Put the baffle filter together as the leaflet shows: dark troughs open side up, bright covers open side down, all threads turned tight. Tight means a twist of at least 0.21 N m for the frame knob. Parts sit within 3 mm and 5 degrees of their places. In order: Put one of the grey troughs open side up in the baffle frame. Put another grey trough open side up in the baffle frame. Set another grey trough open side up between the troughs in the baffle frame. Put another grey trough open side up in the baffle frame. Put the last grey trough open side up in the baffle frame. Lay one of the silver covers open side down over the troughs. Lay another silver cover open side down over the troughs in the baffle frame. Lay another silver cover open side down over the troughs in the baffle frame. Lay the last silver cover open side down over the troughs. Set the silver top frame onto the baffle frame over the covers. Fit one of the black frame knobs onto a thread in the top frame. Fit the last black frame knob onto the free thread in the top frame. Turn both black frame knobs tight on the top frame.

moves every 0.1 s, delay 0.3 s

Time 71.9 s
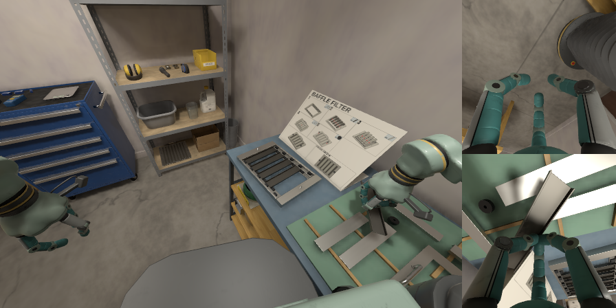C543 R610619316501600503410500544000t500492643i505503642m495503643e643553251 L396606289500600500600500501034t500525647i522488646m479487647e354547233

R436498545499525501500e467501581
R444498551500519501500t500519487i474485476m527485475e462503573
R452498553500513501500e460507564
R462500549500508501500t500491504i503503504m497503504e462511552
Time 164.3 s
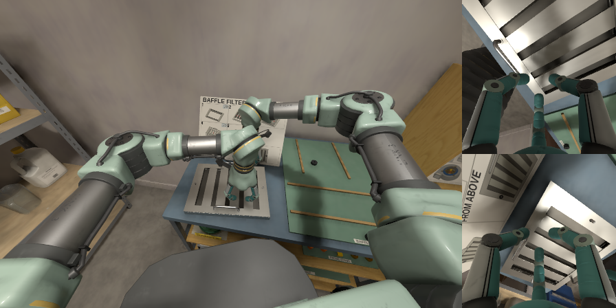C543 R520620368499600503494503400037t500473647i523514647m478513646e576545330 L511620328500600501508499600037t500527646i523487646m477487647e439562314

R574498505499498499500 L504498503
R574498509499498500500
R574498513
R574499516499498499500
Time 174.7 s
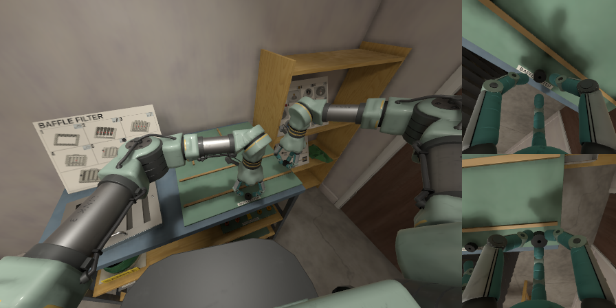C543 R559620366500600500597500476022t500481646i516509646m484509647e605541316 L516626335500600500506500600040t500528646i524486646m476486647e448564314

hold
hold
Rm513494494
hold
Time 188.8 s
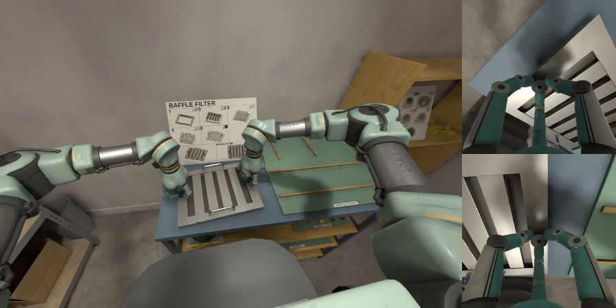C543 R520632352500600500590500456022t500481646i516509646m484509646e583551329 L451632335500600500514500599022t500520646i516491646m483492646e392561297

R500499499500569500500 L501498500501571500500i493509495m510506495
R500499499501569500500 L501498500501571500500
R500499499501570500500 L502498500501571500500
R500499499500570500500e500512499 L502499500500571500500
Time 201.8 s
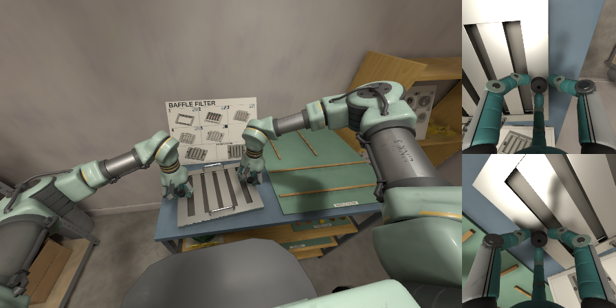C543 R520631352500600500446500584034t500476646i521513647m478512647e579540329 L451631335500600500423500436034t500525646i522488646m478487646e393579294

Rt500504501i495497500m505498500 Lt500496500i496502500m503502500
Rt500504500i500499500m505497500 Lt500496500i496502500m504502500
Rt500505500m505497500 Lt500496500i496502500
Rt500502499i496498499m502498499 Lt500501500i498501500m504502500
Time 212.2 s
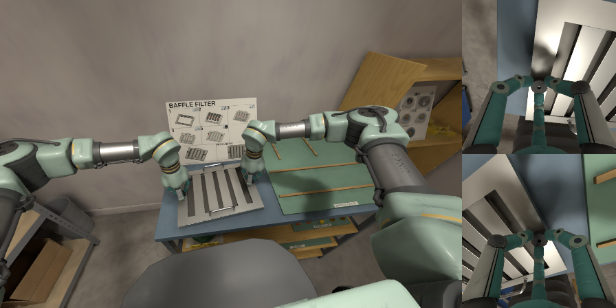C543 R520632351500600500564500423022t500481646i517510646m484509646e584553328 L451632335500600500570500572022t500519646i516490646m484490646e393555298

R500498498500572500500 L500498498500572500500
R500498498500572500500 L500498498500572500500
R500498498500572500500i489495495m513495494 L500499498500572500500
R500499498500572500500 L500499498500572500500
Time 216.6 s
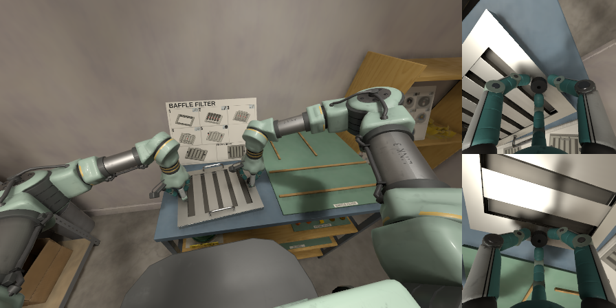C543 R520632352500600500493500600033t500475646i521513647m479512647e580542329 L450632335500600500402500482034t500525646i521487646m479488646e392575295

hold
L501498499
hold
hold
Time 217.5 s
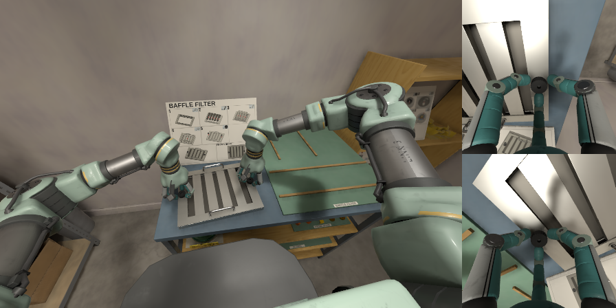C543 R520632352500600500445500583032t500476646i521512647m479512647e579540329 L451632335500600500423500436033t500524646i521488646m479488646e393579294

R500499498t500503499i495497498m506497498 Lt500501500i496502500m501501500
Rt500508495i487493493m513492493 Lt500497498i496502498m504502498
Rt500513493i482489489m519489489 Lt500491496i489507494m512507494
Rt500510495i486491492m516491491 Lt500486493i484510490m517510490
Rm515491492 Lt500489495i488508493m513508493
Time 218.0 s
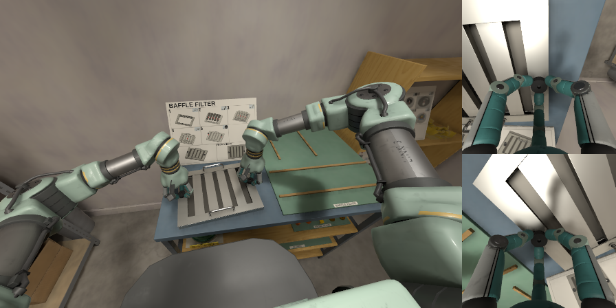C543 R520632352500600500445500583023t500481647i517510647m483510647e579540329 L451632335500600500423500436025t500520647i517490647m482490647e393579294

R500498498501504500500 L500498498500504500500t500490496
R500498498501523500500i486492493e496500501 L500498499500523500500m512508494
R500498498500546500500 L500498499500546500500
R500498498500562500500 L500498499500561500500
R500498498500568500500 L499498499500566500500
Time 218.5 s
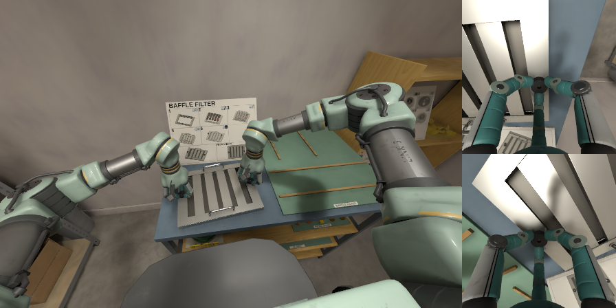C543 R520632351500600500446500584022t500482646i516509646m484510646e579540329 L451632335500600500422500437021t500519646i516490646m484490646e393579294

R500498498500569500500t500511495i484491491m516490491 L499498499501567500500
R500498499500569500500t500513494i482490490m518488490 L500498499501568500500
R500498499500569500500t500514493i480489488m520487488 L500498499500568500500t500488494i487510492m514508492
R500498499501569500500 L500498499500568500500t500487494i485511491m516510491
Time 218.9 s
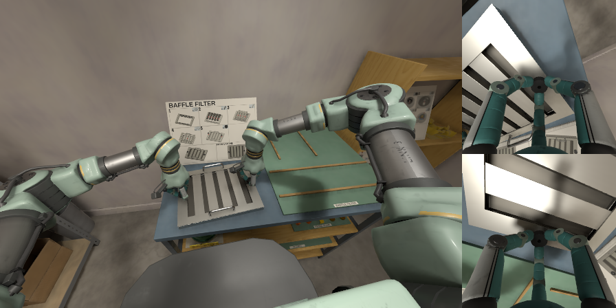C543 R520632351500600500508500600022t500482646i517509646m484510646e579541329 L451632335500600500400500497022t500519646i516490646m483491646e392573295

R500498499501569500500m519488488 L500498499500568500500t500485493i483512490m518511490
R500498499501568500500 L500498499500568500500
R500498499500568501500 L500498499500568500500
R500498499500569501500t500512495i483492491m516489491 L500498499500567500500
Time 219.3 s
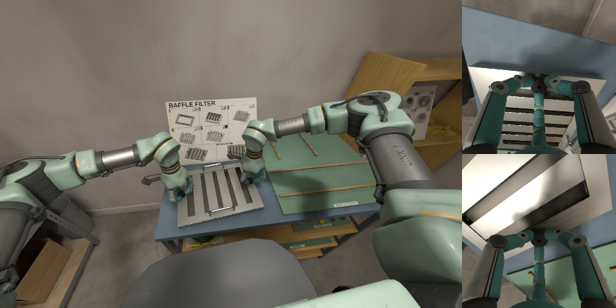C543 R520632351500600500580500559021t500482646i516509646m484509646e581545329 L451632335500600500431500573021t500518646i516490646m484491646e392566297

R500498499500569500500t500510495i485493492m514490492 L500498499500567500500
R500498499501569500500t500510496i486493493m513491493 L500498499501568500500
R500498499501569500500 L500498499500568500500
R501498499501569500500i485494493 L501498499500568500500
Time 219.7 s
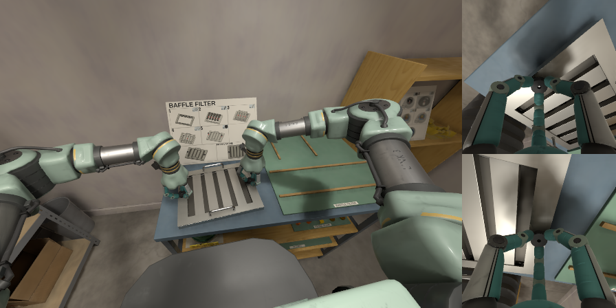C543 R520632351500600500599500489021t500482646i516509646m484509646e583549329 L451632335500600500498500600021t500518646i515490646m484491646e392559298

R501498499500569500500 L501498499500568500500
R501498499500569500500 L501498499500568500500i485513490m519510489
R501498499500569500500t500512494i483493491m515489491 L501498498500568500500
R501498499500565500500t500513494i481493490m516487490 L501498498500564500500
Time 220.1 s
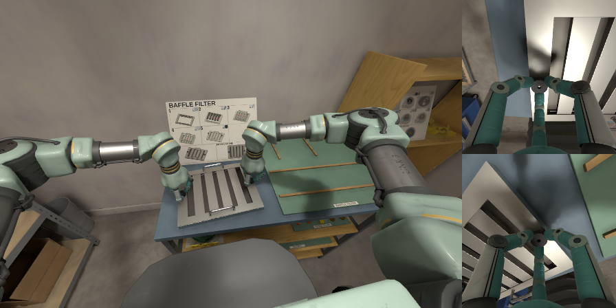C543 R520632351500600501548500412022t500481646i517509646m484509646e584554328 L451632335500600500580500560021t500518646i515490646m483491646e393554299

R502498498500546500500t500515492i478493488m517485488 L500498498500545500500i486515490m520508489
Ri476494488 Li488517490m521507489
R501498498t500514493m514483489
Ri475495488 Li489518490m522504489
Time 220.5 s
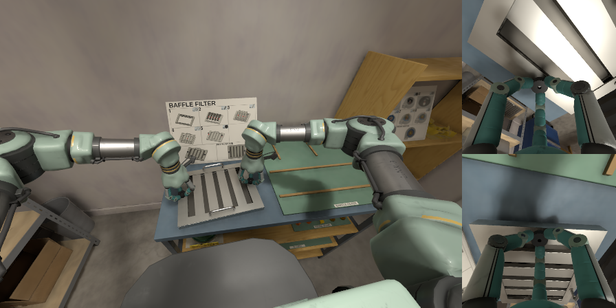C543 R520632351500600500467500406021t500482646i518507646m486511646e585559328 L451632335500600500598500482021t500519646i513488645m482493646e395549299

Ri475496488m513482489
R501498499
Rm512481489 L500498497500501500500i490519490m523503489
R501498499500494500500i474497487 L500498498500510500500
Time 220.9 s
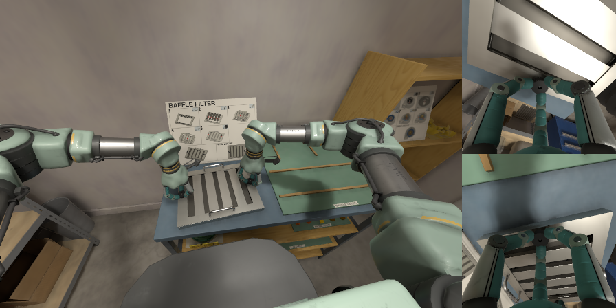C543 R520632351500600500449500414021t500482645i519507646m487512646e585561327 L451632335500600500593500463021t500519646i513489645m482494646e395547299

R501498499500486500500 L500498498500521500500
R501498499501485500500 L500498498500522501500
Lt499485493i490520490m523502489
hold
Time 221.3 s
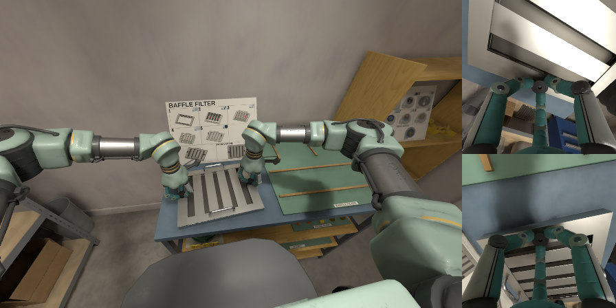C543 R520632351500600500449500414021t500483645i519507646m487511646e585561327 L451632335500600500593500463021t500519646i514489645m482493646e395547299

hold
R500498500500500500500 L498498498500518500500t499486493i487511492m525503488
L498498498500533500500t499482490i482513488m530506484
L499498498500530500500t499481490i481513487m531506483
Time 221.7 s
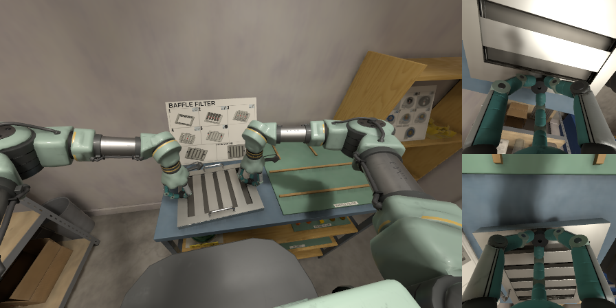C543 R520632351500600500462500407021t500483645i517509646m485509646e585560328 L451632335500600500583500444020t500518646i516495645m481493646e396546300

L498498498500517500500t499481490
L498498498t499482490i482516487m532504483
hold
hold
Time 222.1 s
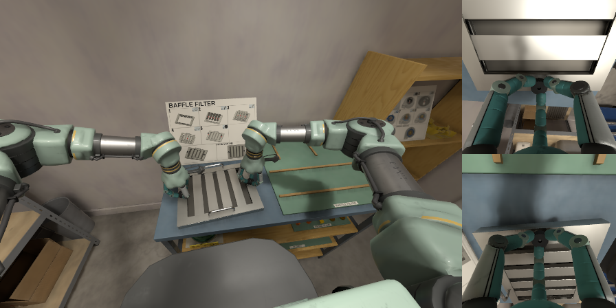C543 R520632351500600500462500407021t500483645i517510646m484509646e585560328 L451632335500600500565500424020t500517645i515493645m480494646e396545300

R501497500t500506497i487496495m508492495 Lt499491496i490509494m517504493
R501496500t500500501i499500500m501500500 L498496498t500500501i499500500m500501500
R501491499t500498500i501501500m499500500 L498492498t500502500i501500500m499499500
R501485498t500497500i502501500m498500500 L499485497t500502500i502500500m498498500
R501472494t500496499i503502499m498500499 L500472494t500503499i502500499m497497500
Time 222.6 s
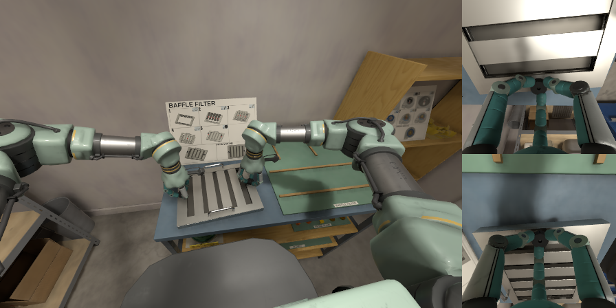C543 R520632351500600500462500407021t500483645i517510646m484509646e585560328 L451632335500600500561500421020t500517645i515492645m480494646e396545300

R502462489t500492500i507504499m493504499 L501462488t500508500i507496500m494495500
R503455478t500484501i513508500m486508500 L503456478t500516500i515491500m488490500
R505455468t500481501i516509501m483510501 L506455468t500520501i518489501m486488500
R506459462t500485501 L507459462
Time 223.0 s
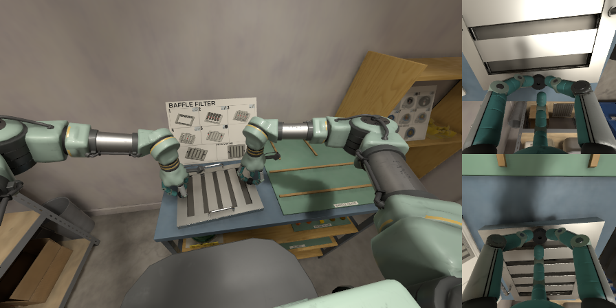C543 R521629351500600500462500407026t500480646i519511646m482510647e586557327 L451629335500600500561500421025t500519646i517491646m478493646e396542299

R507465463 L506466463m495495500
R505476472t500497500 L504476472
R503486483 L503486483t500501500i502499500
R501494492
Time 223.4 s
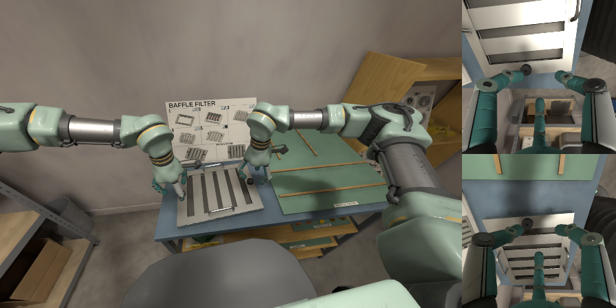C543 R522614343500600501462501407060t500462647i533519647m468518647e591548325 L452614327500600500561500421060t500538647i532482646m466482647e393531295

hold
L500498499
hold
L500498498
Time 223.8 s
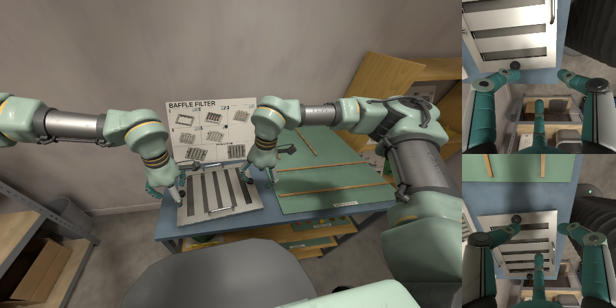C543 R524606334500600501462501407069t500457647i537521647m463521647e593545325 L454606318500600500561500421069t500543647i537479646m463479647e391527293

Lm499499500
hold
hold
hold
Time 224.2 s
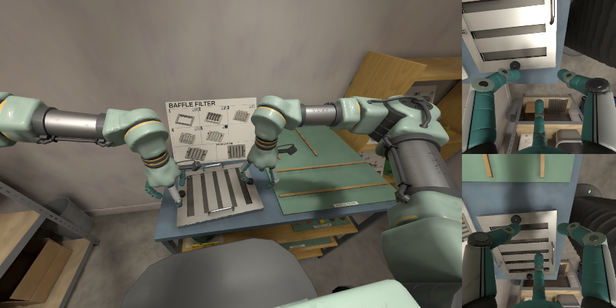C543 R524606334500600500462500407069t500457647i537521647m463521647e593545324 L454606318500600500561500421069t500543647i537479646m463479647e391527292

hold
hold
hold
hold
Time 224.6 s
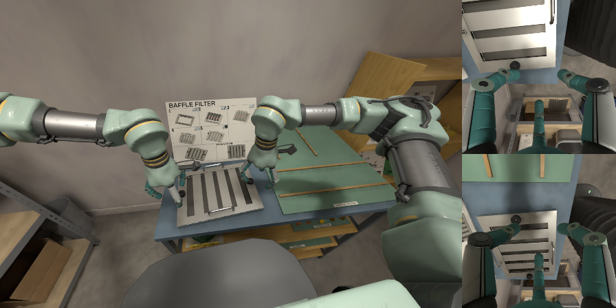C543 R524606334500600500462500407069t500457647i537521647m463521647e593545324 L454606318500600500561500421070t500543647i537479646m463479647e391527292

hold
hold
hold
hold
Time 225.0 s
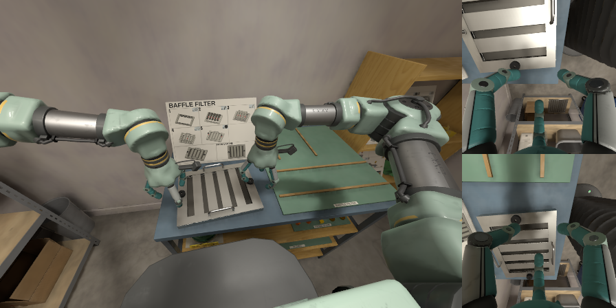C543 R524606334500600500462500407069t500457647i537521647m463521647e593545324 L454606318500600500561500421070t500543647i537479646m463479647e391527292

done
